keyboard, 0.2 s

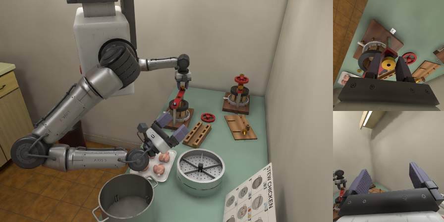R 30 500 698, 73 -49 48, 51 -9 -86, 94. L 104 743 1441, 0 100 0, 98 0 19, 38. Base. Camera 1757, 0 54 84, 100 0 0

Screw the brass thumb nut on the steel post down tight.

L> a1 q13 x7
